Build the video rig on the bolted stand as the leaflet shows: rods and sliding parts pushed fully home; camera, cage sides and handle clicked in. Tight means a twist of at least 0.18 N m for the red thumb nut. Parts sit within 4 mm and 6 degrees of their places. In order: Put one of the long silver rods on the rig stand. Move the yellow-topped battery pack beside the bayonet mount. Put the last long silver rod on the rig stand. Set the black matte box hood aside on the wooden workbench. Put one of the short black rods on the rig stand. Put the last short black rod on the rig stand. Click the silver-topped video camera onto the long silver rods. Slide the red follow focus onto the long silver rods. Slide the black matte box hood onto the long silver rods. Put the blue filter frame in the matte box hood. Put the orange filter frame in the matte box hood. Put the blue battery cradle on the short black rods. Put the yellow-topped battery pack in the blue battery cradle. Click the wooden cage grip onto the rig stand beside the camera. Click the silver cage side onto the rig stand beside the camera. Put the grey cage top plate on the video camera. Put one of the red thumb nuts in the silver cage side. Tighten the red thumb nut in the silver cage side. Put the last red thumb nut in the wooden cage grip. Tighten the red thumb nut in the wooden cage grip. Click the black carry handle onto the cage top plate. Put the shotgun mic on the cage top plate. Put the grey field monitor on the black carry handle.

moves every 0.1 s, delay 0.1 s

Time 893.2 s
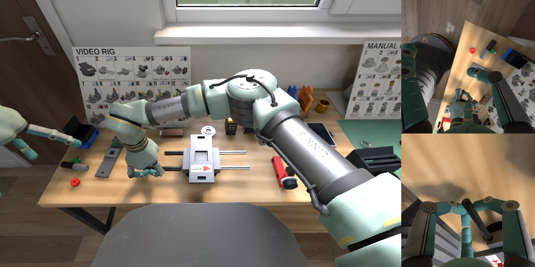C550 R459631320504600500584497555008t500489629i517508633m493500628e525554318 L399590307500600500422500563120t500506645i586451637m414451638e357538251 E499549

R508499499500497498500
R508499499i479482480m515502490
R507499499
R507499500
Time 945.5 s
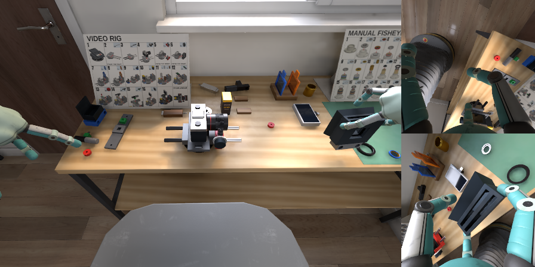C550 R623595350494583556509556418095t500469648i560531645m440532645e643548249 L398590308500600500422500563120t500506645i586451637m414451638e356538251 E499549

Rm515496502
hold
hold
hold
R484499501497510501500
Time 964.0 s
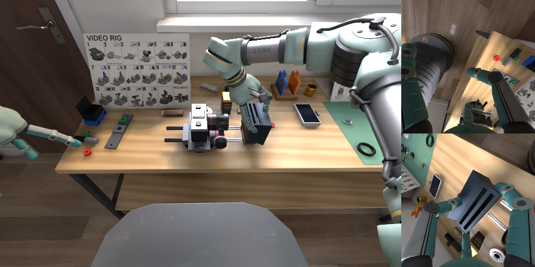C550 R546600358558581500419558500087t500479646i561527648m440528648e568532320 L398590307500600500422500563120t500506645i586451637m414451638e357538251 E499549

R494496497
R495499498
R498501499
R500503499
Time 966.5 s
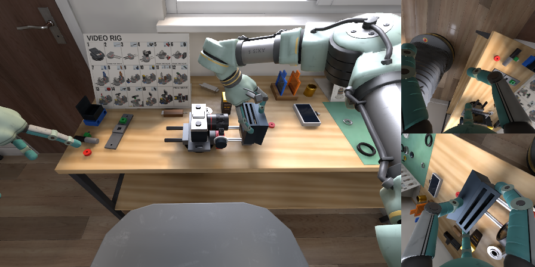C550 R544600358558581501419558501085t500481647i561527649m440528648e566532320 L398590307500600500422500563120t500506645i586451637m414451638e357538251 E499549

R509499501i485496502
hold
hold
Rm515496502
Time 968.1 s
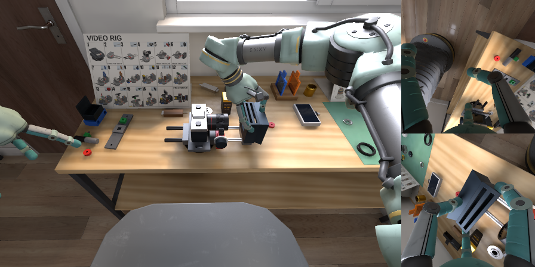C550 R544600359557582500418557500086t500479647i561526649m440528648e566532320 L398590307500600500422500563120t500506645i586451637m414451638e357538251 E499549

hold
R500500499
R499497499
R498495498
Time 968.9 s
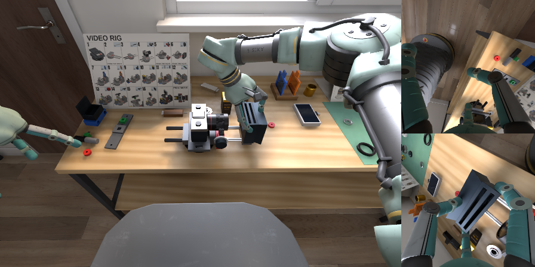C550 R542600359558582500418558500086t500478647i561526649m440527648e565532321 L398590307500600500422500563120t500506645i586451637m414451638e357538251 E499549

Rt500502499
hold
Rt500503499
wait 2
R504498499
R508498499
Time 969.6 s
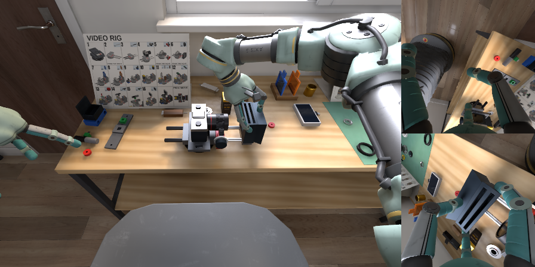C550 R542600359558582500418558500085t500480646i561526649m440527648e564532321 L398590307500600500422500563120t500506645i586451637m414451638e357538251 E499549

R511498499t500498501
R511498499
R508499499t500498501
R505499499m515496502
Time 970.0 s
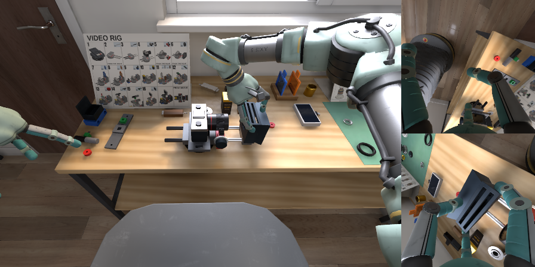C550 R545600359557582500418557500086t500479646i561526649m440527648e567532320 L398590307500600500422500563120t500506645i586451637m414451638e357538251 E499549

Ri485496502
hold
hold
R504497499500500504500
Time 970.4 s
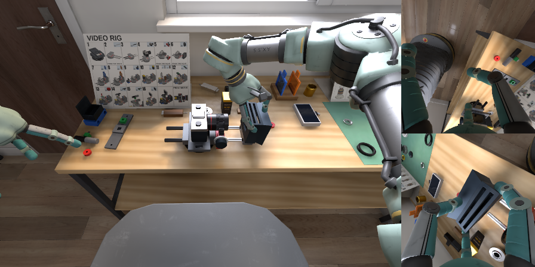C550 R546600359557582500418557500086t500479647i561526649m440527649e568532320 L398590307500600500422500563120t500506645i586451637m414451638e357538251 E499549

R507497499501500507500e517506498
R508497499
R505498498
R502498498500500501500
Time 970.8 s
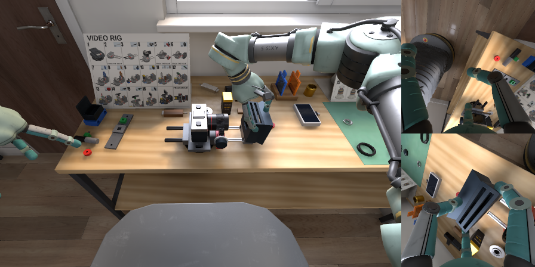C550 R547600359553585501415553500086t500479647i561526649m440527649e573533319 L398590307500600500422500563120t500506645i586451637m414451638e357538251 E499549

hold
hold
hold
hold
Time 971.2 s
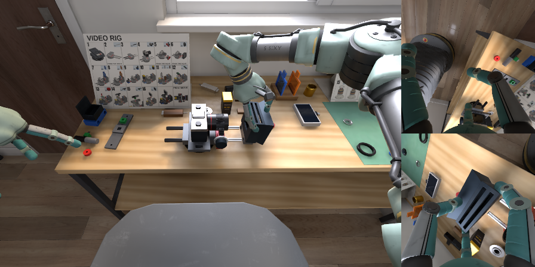C550 R547600359552585501415552500086t500479647i561526649m440527649e574533319 L398590307500600500422500563120t500506645i586451637m414451638e357538250 E499549

R500499499500500501500
R497499499
R495498499
R494498499
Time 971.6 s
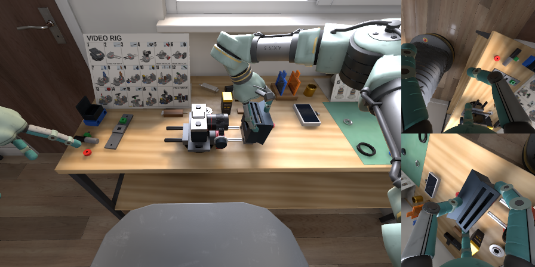C550 R547600359552586501414552500086t500479647i561526649m440527649e573533319 L398590307500600500422500563120t500506645i586451637m414451638e357538251 E499549

R496498499
R498500499
hold
R500501498
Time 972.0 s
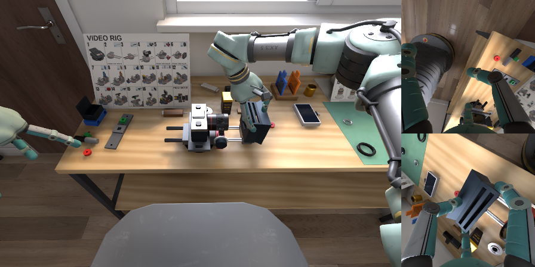C550 R545600359552586501414552500086t500479647i561526649m440527649e572533320 L398590307500600500422500563120t500506645i586451637m414451638e357538251 E499549

R500501499
hold
R500500499
R499499498
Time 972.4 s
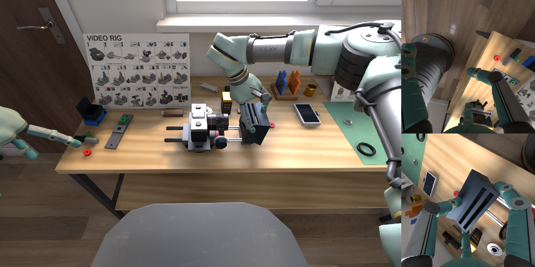C550 R545601359552586501414552500086t500479647i561526649m440527649e572534320 L398590307500600500422500563120t500506645i586451637m414451638e357538251 E499549

R498497498
R498496499
R497496499
R496497499
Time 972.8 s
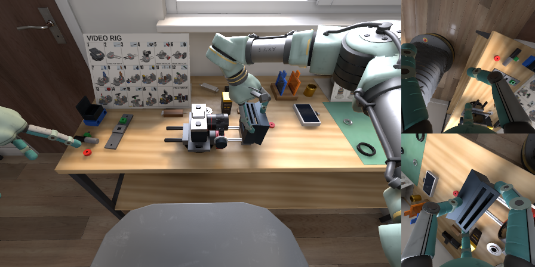C550 R544601359552586501414552500086t500479647i561526649m440527649e571534320 L398590307500600500422500563120t500506645i586451637m414451638e357538251 E499549

R496497498
R497498499
R498498499
hold
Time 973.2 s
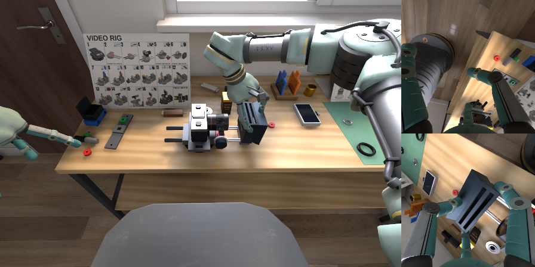C550 R543601359552586501414552500086t500479647i561526649m440527649e570534320 L398590307500600500422500563120t500506645i586451637m414451638e357538250 E499549

hold
hold
R497498498
R493498498500500500500
R490498499500500499500
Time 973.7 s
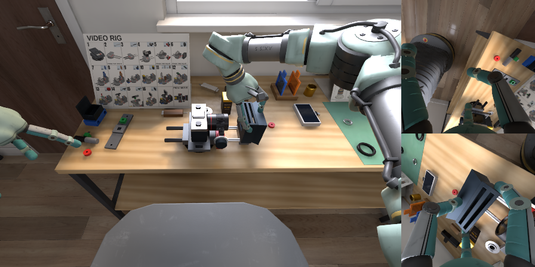C550 R542601359552586501414552500086t500479647i561526649m440527649e569534320 L398590307500600500422500563120t500506645i586451637m414451638e357538251 E499549

R489498499
hold
hold
hold
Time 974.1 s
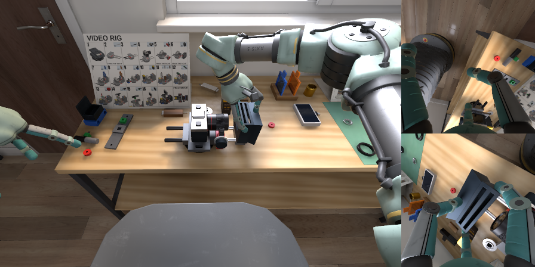C550 R538601359553585501415553500086t500479647i561526649m440527649e565534321 L398590307500600500422500563120t500506645i586451637m414451638e357538250 E499549

hold
R493498499
R485498499
R480498498
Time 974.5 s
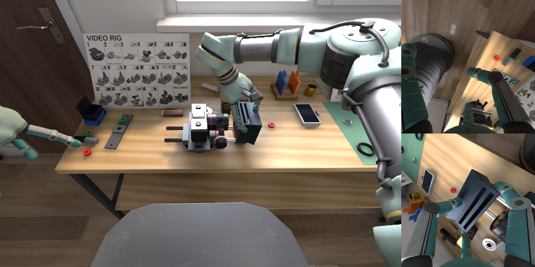C550 R538601359553585501415553500086t500479647i561526649m440527649e565534321 L398590307500600500422500563120t500506645i586451637m414451638e357538251 E499549

R481498498
R485498498
R490498499500500500500
R495499499
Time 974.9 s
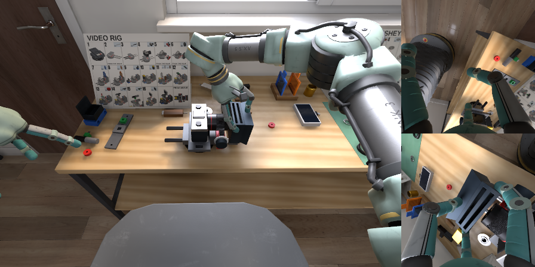C550 R531600359553585501415553500086t500479647i561526649m440527649e559534321 L398590307500600500422500563120t500506645i586451637m414451638e357538251 E499549

hold
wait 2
Rt500501499i485496502
Rt500502499
R500498499
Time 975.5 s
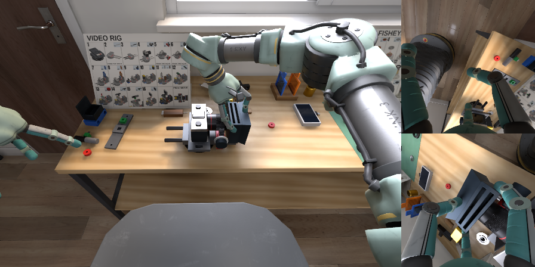C550 R530601359553585501415553500086t500479646i561525650m440526649e557534322 L398590307500600500422500563120t500506645i586451637m414451638e357538251 E499549

Rm515496502
R500498498
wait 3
Rt500488500i507504500m493504500
Rt500479499i506503501m494503501
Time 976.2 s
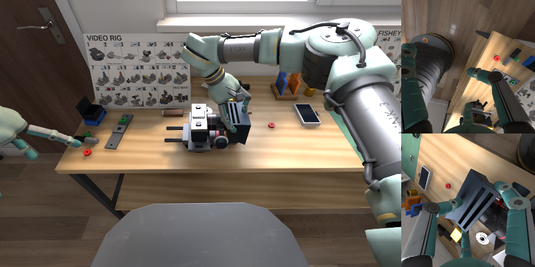C550 R529601359553585501415553500085t500480646i561524650m440526649e557534322 L398590307500600500422500563120t500506645i586451637m414451638e357538251 E499549

Rt500478499
Rt500492500i507507498m493507498
Rt500502501i503509498m497508498
Ri501509497m499508498
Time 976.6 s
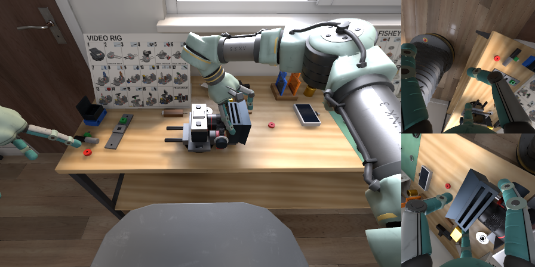C550 R529600359553585501415553500111t500460646i569530650m432532649e557534322 L398590307500600500422500563120t500506645i586451637m414451638e357538251 E499549

R501499499i499506498
Rt500502500m501503499
Rt500501500i500502499
Rm500501499
hold
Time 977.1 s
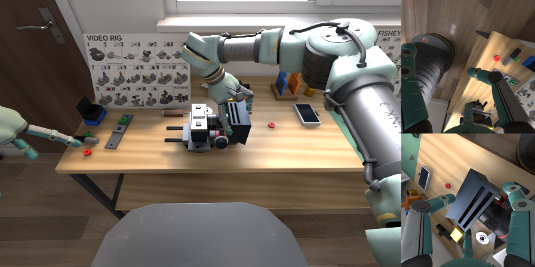C550 R529600359553585501415553500112t500464646i568538647m432539647e557534322 L398590307500600500422500563120t500506645i586451637m414451638e357538251 E499549

hold
R497494499
R493488498
R487479498
R484475498
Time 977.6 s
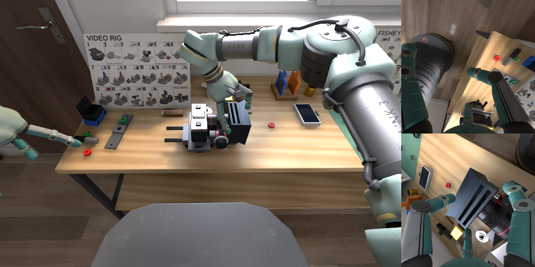C550 R528598359553585501415553500112t500464646i568538647m432539647e556533321 L398590307500600500422500563120t500506645i586451637m414451638e357538251 E499549

R484474499
R487477499
R493485499
hold
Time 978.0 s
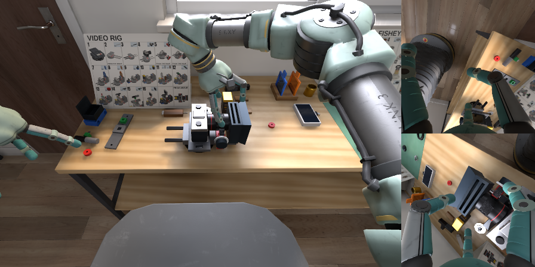C550 R522590359553585501415553500112t500464646i568539647m432539647e550528320 L398590307500600500422500563120t500506645i586451637m414451638e357538251 E499549

hold
R501499499
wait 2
R512497492499497502500
R524495484497494505500
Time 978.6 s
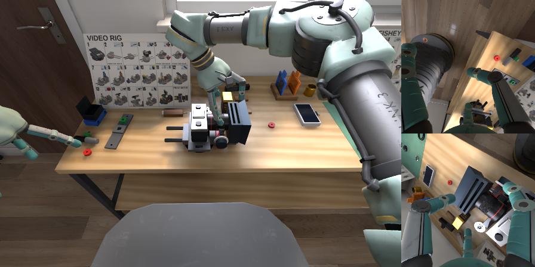C550 R522589359553585501415553500112t500464646i568539647m432539647e549527320 L398590307500600500422500563120t500506645i586451637m414451638e357538251 E499549

R540491476495491508500
R549490470494489510500
R554489467494488511500
R554489466494488511500
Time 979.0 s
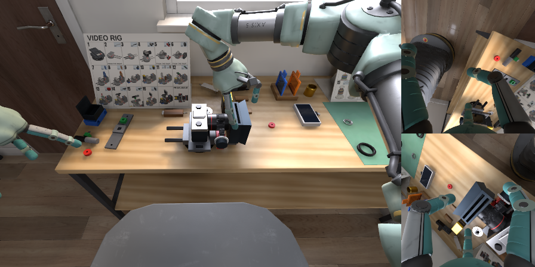C550 R532587352546589501412546490112t500464646i568539647m432539647e568524318 L398590307500600500422500563120t500506645i586451637m414451638e357538251 E499549

R554489466494487511500e575503473
R554490466494487511500
R556493466495487511500
R556497465495486511500
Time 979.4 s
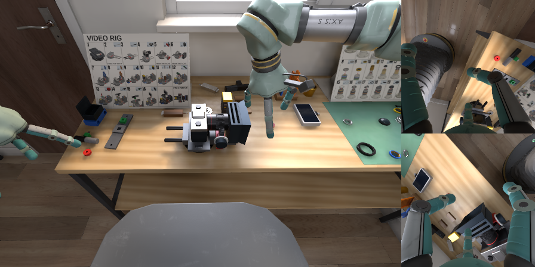C550 R551584341533594501409532473112t500464646i568539647m432539647e595524309 L398590307500600500422500563120t500506645i586451637m414451638e357538251 E499549

R556502465496486511500
R555506466496486510500
R554508466497486510500
R554509466497486511500
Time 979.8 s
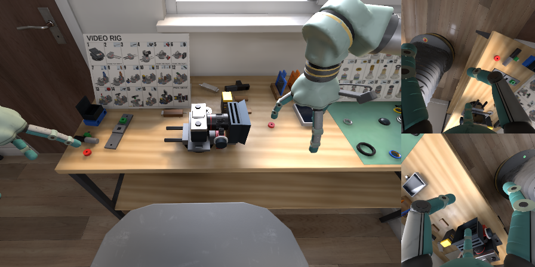C550 R572585328519598501413517454112t500464646i568539647m432539647e623530287 L398590307500600500422500563120t500506645i586451637m414451638e356538251 E499549

R554509466498486511500
R553509467499487511500
R547508471499488509500
R538506476499490507500
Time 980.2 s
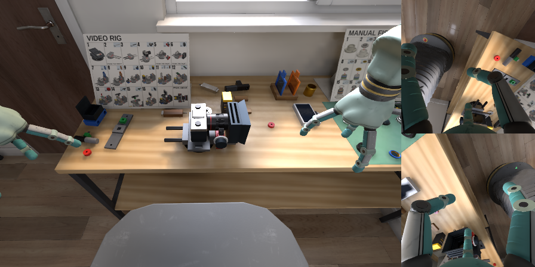C550 R588588318507600501419506441112t500464646i568539647m432539647e636536269 L398590307500600500422500563120t500506645i586451637m414451638e356538251 E499549

R523503485
R510501493500497502500
hold
hold
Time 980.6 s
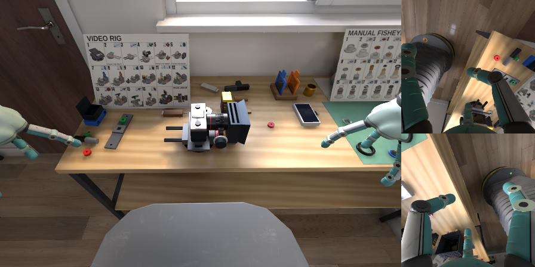C549 R598590312500600500425500434112t500464646i568539647m432539647e641540256 L398590308500600500422500563120t500506645i586451637m414451638e356538251 E499549

hold
hold
B506497500
B516493500
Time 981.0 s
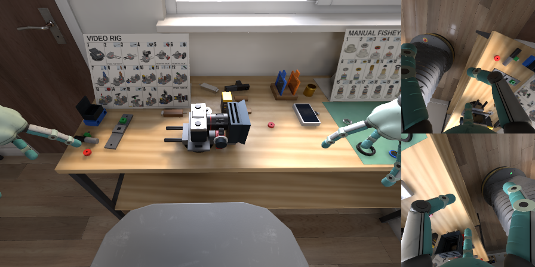C549 R598590311500600500425500434112t500464646i568539647m432539647e641540256 L398590308500600500422500563120t500506645i586451637m414451638e356538251 E499549

B527487500
B537483499
B546479499
B552476499
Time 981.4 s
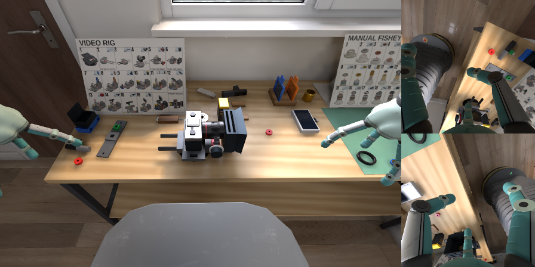C549 R598590312500600501425500434112t500464646i568539647m432539647e640540255 L398590308500600500422500563120t500506645i586451637m414451638e356538250 E499549

B554474500
B554474499
B552476499
B548478499
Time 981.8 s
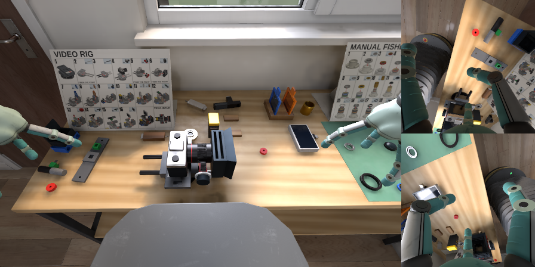C550 R598590311500600500425500434112t500464646i568539647m432539647e639540253 L398590308500600500422500563120t500506645i586451637m414451638e355538248 E499549

B541481500
B532485500
B521490500
B510495499
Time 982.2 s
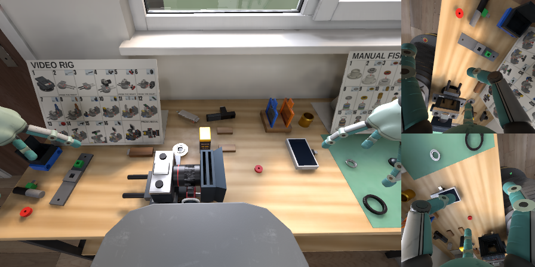C550 R598590311499600500425500434112t500464646i568539647m432539647e640540253 L398590307499600500422500563120t500506645i586451637m414451638e355538248 E499549

hold
hold
hold
hold
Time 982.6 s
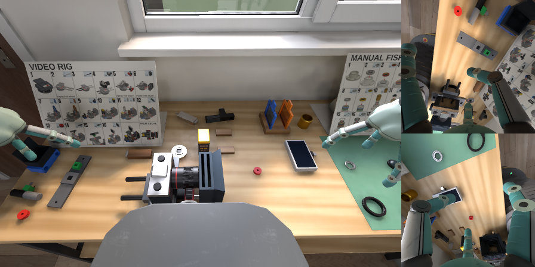C549 R598590311500600501425500434112t500464646i568539647m432539647e641540256 L398590307500600501422499563120t500506645i586451637m414451638e356538251 E499549

hold
hold
hold
hold
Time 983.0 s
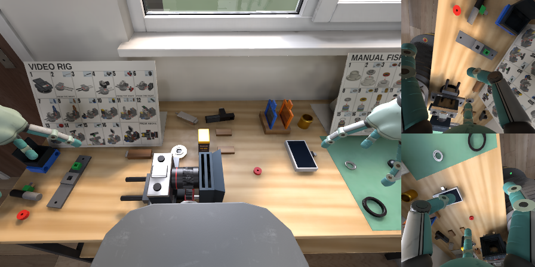C550 R598590311500600500425500434112t500464646i568539647m432539647e641540256 L398590308500600500422500563120t500506645i586451637m414451638e356538251 E499549

hold
hold
hold
R498499503t500507500i495498500m506497500
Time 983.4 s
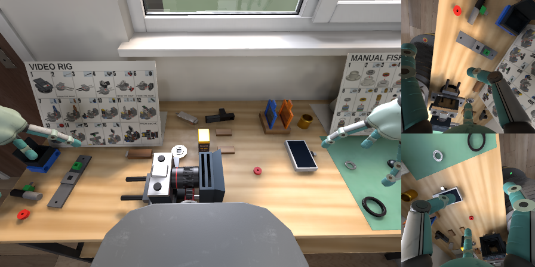C549 R598590312500600500425500434112t500464646i568539647m432539647e641540256 L398590308500600500422500563120t500506645i586451637m414451638e356538251 E499549

R496499507500499500500t500513500i490495500m510494500
R494499512500498500500t500513500i491495499m510495500
R493500516500497500500t500507500i491495499m510495499
R492500520500497500500t500503500i491495500m510495500
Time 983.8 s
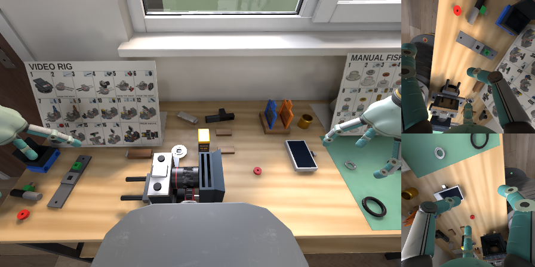C550 R596590315500600500426500433089t500477647i558533647m442533647e640540259 L398590308500600500422500563120t500506645i586451637m414451638e356538251 E499549

R490501523500497500500i490494500m510494500
R489500525500497500500t500501500i489494500m511494500
R488500525500496500500i490494500m510494500
R489500526501496500500i490494500m510494500
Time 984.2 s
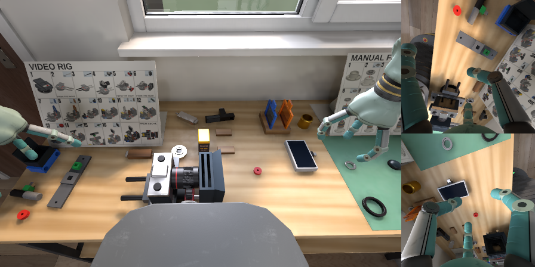C550 R593591323500600500429500430069t500478647i547527647m455527647e637538266 L398590308500600500422500563120t500506645i586451637m414451638e356538251 E499549

R489501526501496500500i490494500m510494500
R489501526501496500500i490494500m510494500
R488500526500496500500i489494500m510494500
R488500527500496500500i489494500m510494500
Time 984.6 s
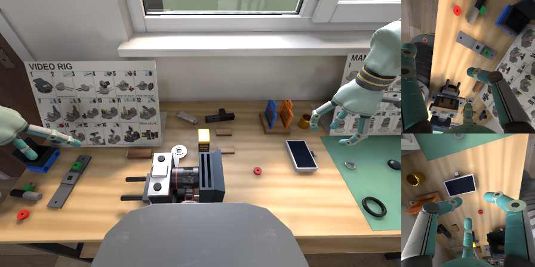C550 R589591332500600500432500426051t500478647i535520647m466520647e633537275 L398590307500600500422500563120t500506645i586451637m414451638e356538251 E499549

R488500526500496500500i489494500m510494500
R489500526501496500500i489494500m511494500
R489500526501496500500t500505498i495497498m505497498
R489500526501497500500t500516493i482490491m518490491
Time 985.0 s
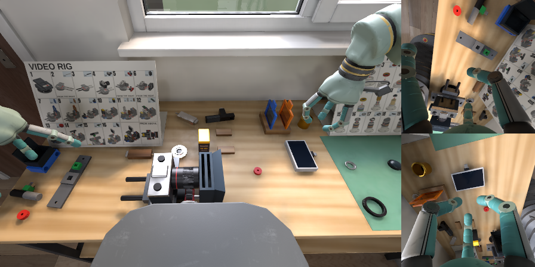C550 R585592342500600500436500423032t500479647i522513647m478513647e627536284 L398590307500600500422500563120t500506645i586451637m414451638e356538251 E499549

R489500526500496500500t500501499i497498499m503498499
R489500526500496500500t500507497i488493495m512493495
R489501526500496500500t500490504i505503504m494503504
R488501526501496500500t500493503
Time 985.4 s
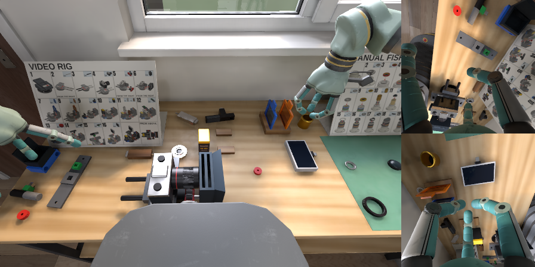C550 R581592352500600500440499420011t500487643i512507642m488507642e621535292 L398590307500600500422500563120t500506645i586451637m414451638e356538251 E499549

R488501526501496500500i507504504m493504504
R489500526501496500500
R489500526500497500500
R489500526500497500500
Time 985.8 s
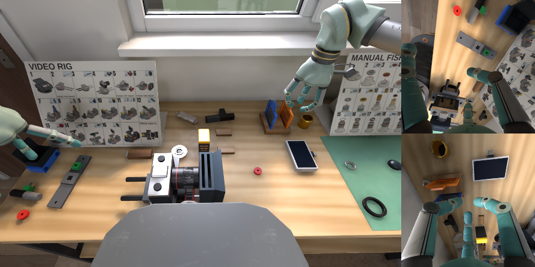C550 R577593361500600500444500417026t500479646i518511646m482510646e613535299 L398590307500600500422500563120t500506645i586451637m414451638e356538251 E499549

R489500526500496500500
R489501526501496500500
R490501525501496500500
R491500522501497500500
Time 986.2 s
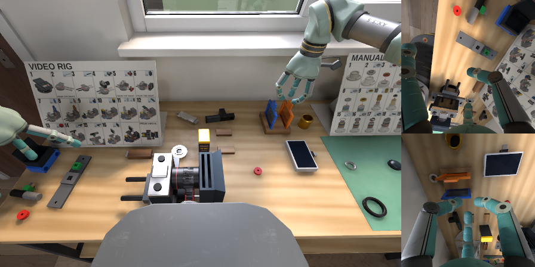C550 R573593371500600500447499415026t500479647i518511646m482511646e604535306 L398590307500600500422500563120t500506645i586451637m414451638e356538251 E499549

R492499519501497500500
R493499515
R495500512500498500500
R497499507
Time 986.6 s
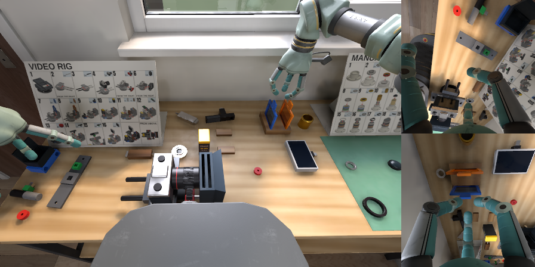C550 R570594378500600500450500413026t500479647i518511646m482511646e596535311 L398590307500600500422500563120t500506645i586451637m414451638e357538250 E499549

hold
hold
hold
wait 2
R501510499
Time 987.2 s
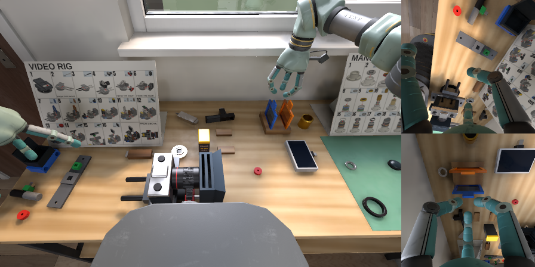C550 R569594379500600500451500413026t500479647i518511646m482511646e593535313 L398590307500600500422500563120t500506645i586451637m414451638e356538250 E499549

R501522498
R501530498
R501529498501500500500
R500526499
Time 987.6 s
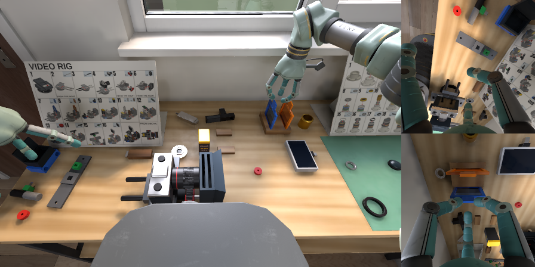C550 R569601379500600500451500413026t500479647i518511646m482511646e594539313 L398590307500600500422500563120t500506645i586451637m414451638e356538250 E499549

R500522498
R500515498
hold
hold
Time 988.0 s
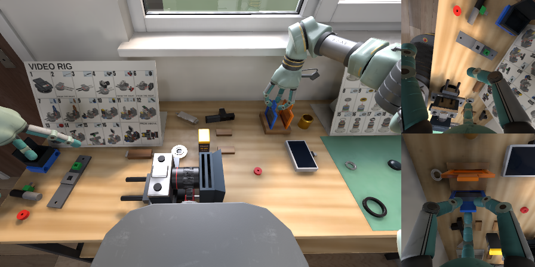C550 R569609379500600500451500413026t500479647i518511646m482511646e594544313 L398590307500600500422500563120t500506645i586451637m414451638e356538250 E499549

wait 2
Rt500505500i496498500m504498500
hold
Rt500505500i496498500m504498500
Rt500505500i496498500m504498500
